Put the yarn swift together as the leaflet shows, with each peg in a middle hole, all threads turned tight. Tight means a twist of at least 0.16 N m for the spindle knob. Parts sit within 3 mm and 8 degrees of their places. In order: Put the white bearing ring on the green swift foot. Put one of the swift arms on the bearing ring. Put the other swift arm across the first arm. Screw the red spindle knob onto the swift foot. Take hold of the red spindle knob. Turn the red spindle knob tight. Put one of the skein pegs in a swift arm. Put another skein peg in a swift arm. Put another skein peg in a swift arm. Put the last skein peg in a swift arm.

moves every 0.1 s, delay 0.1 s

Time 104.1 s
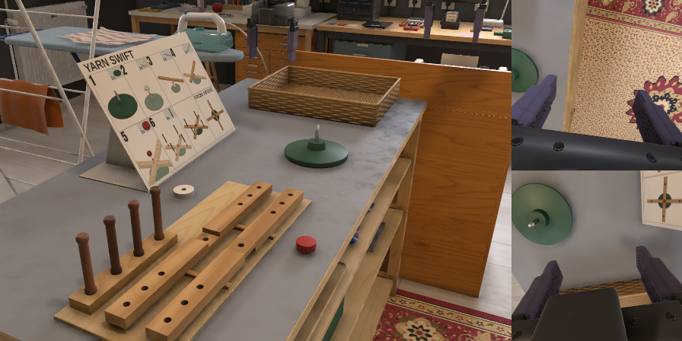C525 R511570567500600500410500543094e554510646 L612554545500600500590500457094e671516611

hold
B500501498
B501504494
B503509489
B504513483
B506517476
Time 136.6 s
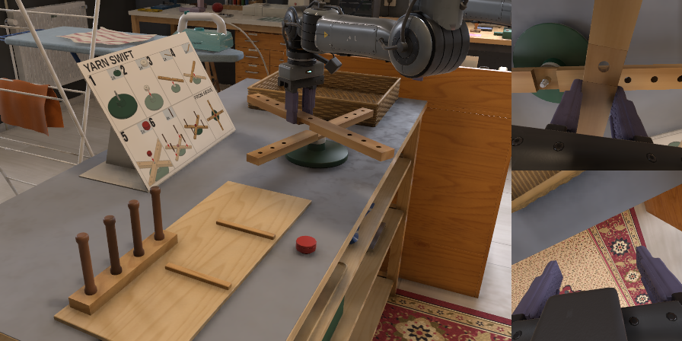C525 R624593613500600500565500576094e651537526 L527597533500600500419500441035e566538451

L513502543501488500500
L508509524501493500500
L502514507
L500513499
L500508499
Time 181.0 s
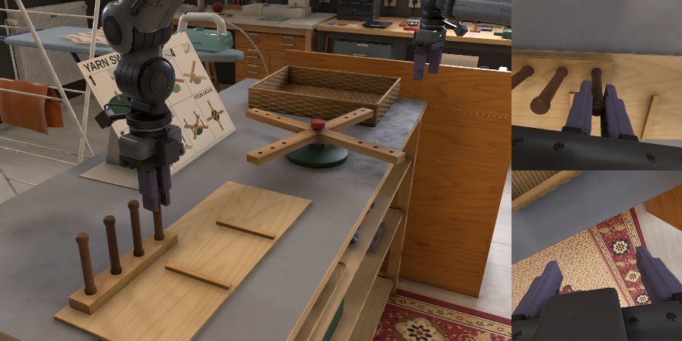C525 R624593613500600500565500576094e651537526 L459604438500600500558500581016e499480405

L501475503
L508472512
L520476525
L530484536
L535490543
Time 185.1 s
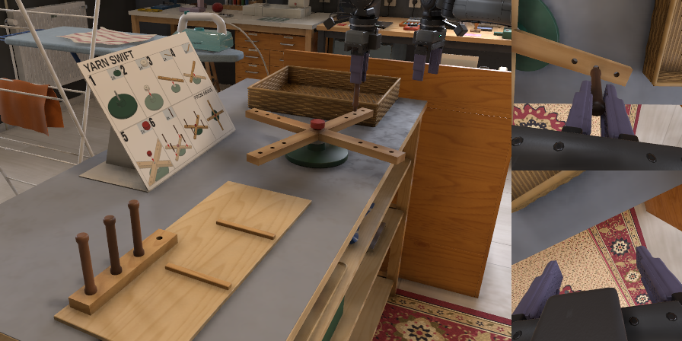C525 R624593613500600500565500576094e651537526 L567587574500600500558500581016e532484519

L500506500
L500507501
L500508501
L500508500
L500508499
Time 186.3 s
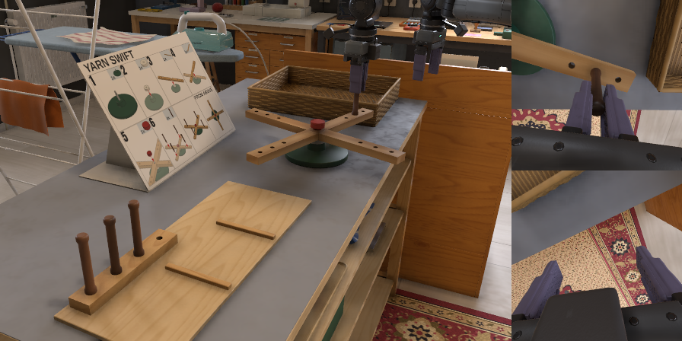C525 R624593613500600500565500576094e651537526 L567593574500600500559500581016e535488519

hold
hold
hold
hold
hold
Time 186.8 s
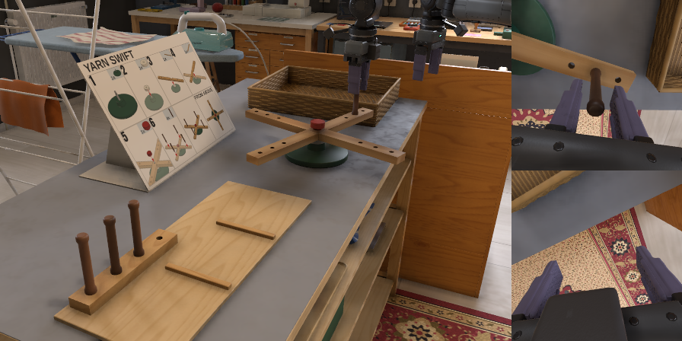C525 R624593613500600500565500576094e651537526 L567593574500600500559500581036e535487519

hold
L500498500
L500488500
L499476500
L499467500
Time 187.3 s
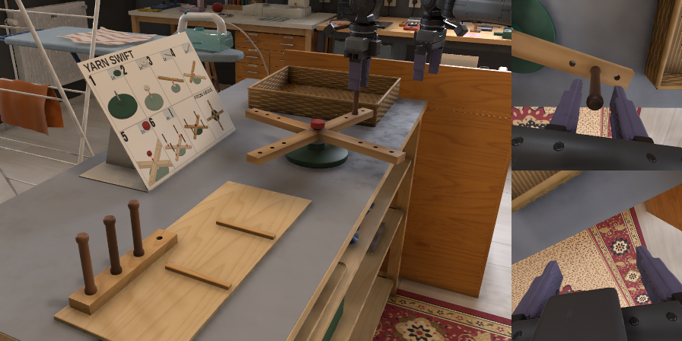C525 R624593613500600500565500576094e651537526 L567589574500600500559500581036e534486519

L496466496
L485477479
L470490461
L462498452
L462502451
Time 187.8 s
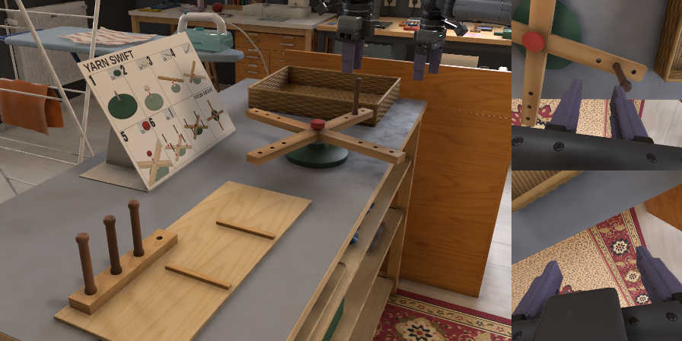C525 R624593613500600500565500576094e651537526 L558577563500600500559500581036e519480513

L463503451
L462503451
L462503451
L462503451
L462503450
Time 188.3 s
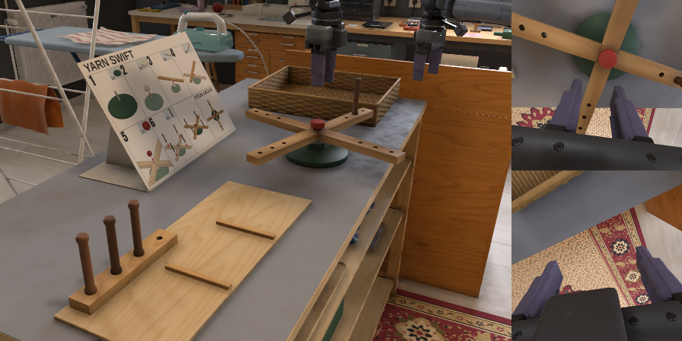C525 R624593613500600500565500576094e650537526 L537578535500600500559500581036e496478487

L462503450
L462503451
L463503451e488489444
L463503451e492486445
L462503451
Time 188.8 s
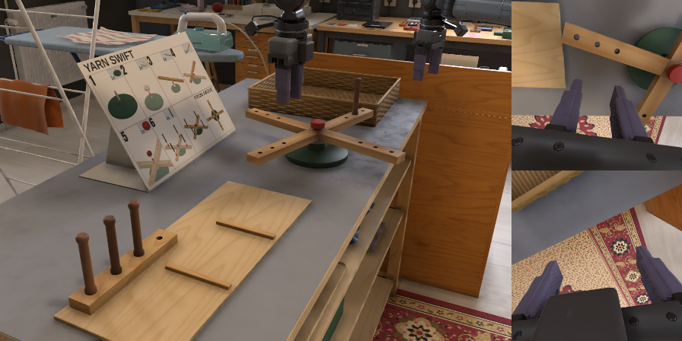C525 R624593613500600500565500576094e650537526 L514580505500600500559500581036e484472449

L462503451
L462503451
L462502451
L462502451
L462503451
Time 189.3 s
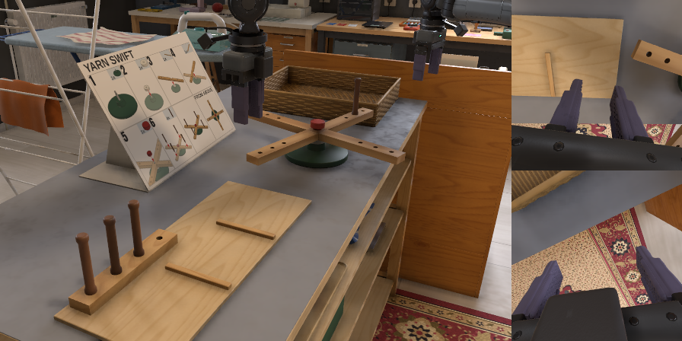C525 R624593613500600500565500576094e650537526 L495581480500600500559500581036e487467424

L462503451e514490465
L462503451e514490469
L462502452e513491474
L462502451e513494477
L462502451e511497482
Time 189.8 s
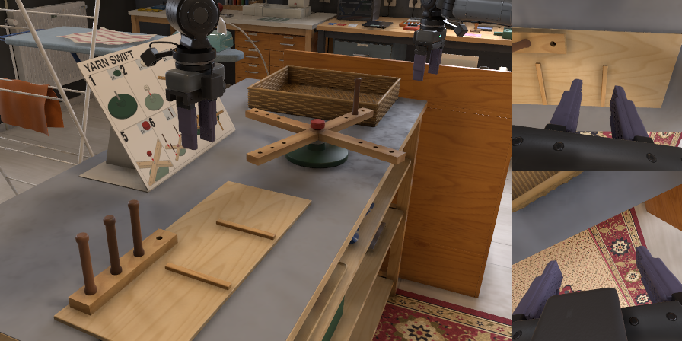C525 R624593613500600500565500576094e650537526 L474583453500600500559500581036e495462404

L462503450
L463504453
L470510461
L477516470
L488519485
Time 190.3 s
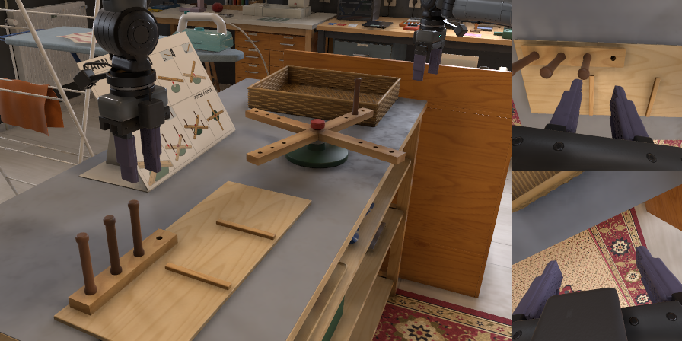C525 R624593613500600500565500576094e650537526 L455586428500600500559499581036e498462399

L496519496
L500512500
hold
hold
hold
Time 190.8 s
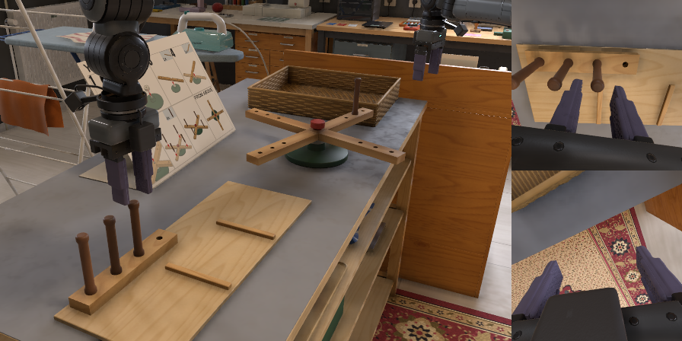C525 R624593613500600500565500576094e651537526 L453593425500600500559500581036e496465403

L500508502
L499516502
L499519502
L500518501
L500516500
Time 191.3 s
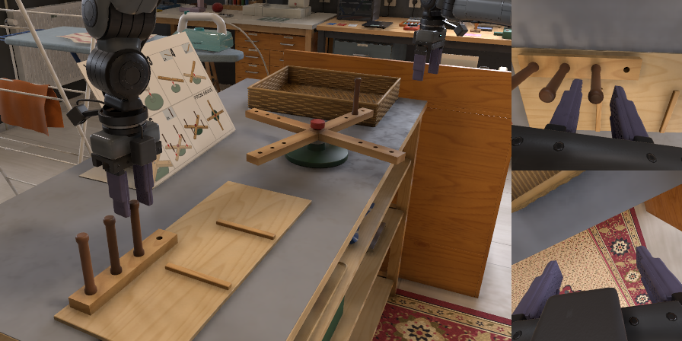C525 R624593613500600500565500576094e651537526 L452599426500600500558500581036e494469407

L500513500
L500507500
hold
hold
hold
L501500500500500500464
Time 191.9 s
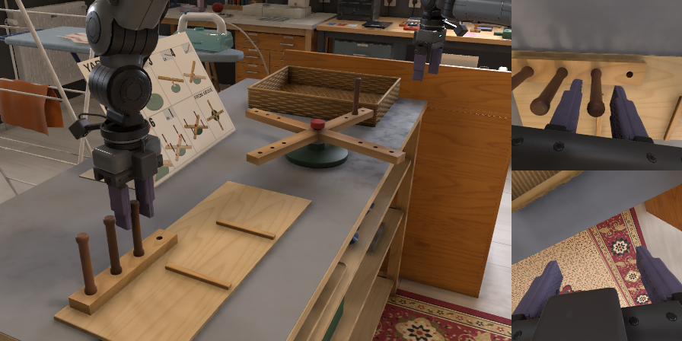C525 R624593613500600500565500576094e651537526 L453604426500600500559500581036e493472410

hold
L500500500
hold
hold
hold
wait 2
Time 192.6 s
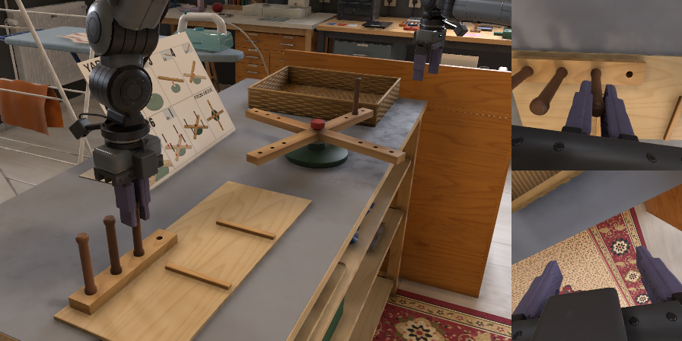C525 R624593613500600500565500576094e651537526 L453604426500600500559500581016e493472410

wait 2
L500487500
L501474502
L505472515
L512477533
L518485548
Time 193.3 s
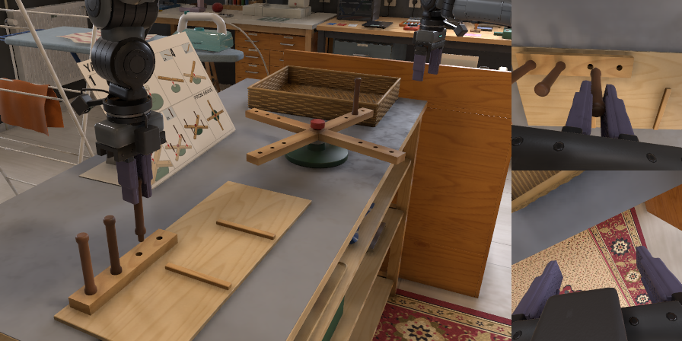C525 R624593612500600500565500576094e651537526 L455593433500600500559500581016e495466405

L521491554
L522494556
L522495557
L522495557
L522494557
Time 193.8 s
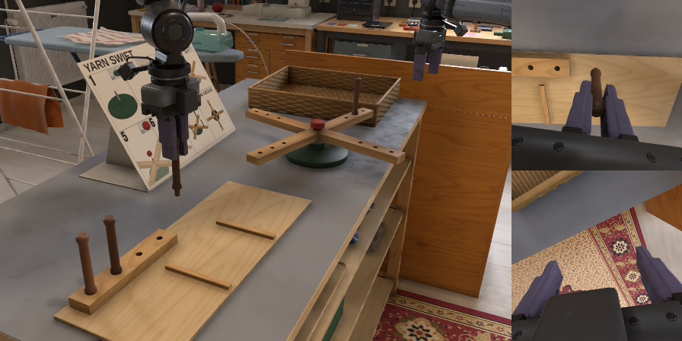C525 R624593613500600500565500576094e651537526 L466589461500600500559500581016e491467412

L522494557e488504536
L522494557
L521495557
L522495556
L522494556
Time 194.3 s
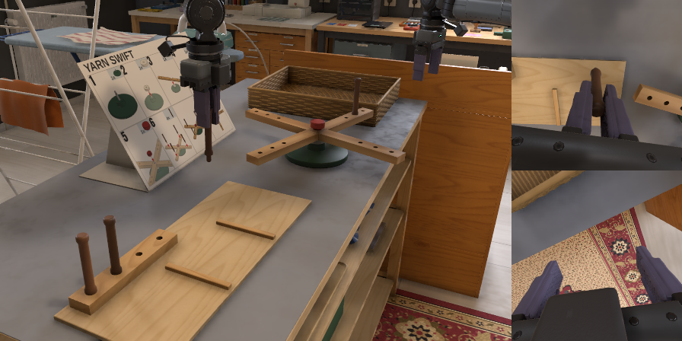C525 R624593613500600500565500576094e651537526 L478586493500600500559500581016e485470432

L522494556
L522495556e502506551
L522495557e505504553
L522494557
L522494557
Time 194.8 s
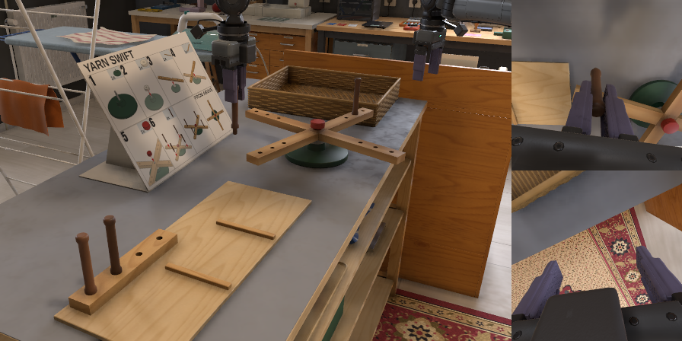C525 R624593613500600500565500576094e651537526 L490583525500600500558500581016e485474459

L521494556
L522494556
L522494557
L522495556
L521496553
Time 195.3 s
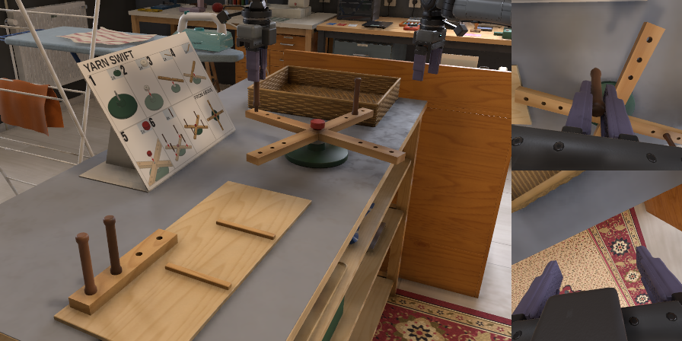C525 R624593613500600500565500576094e651537526 L502580556500600500558500581016e496477488

L518499547
L511508529
L504517511
L500516500
L499509499
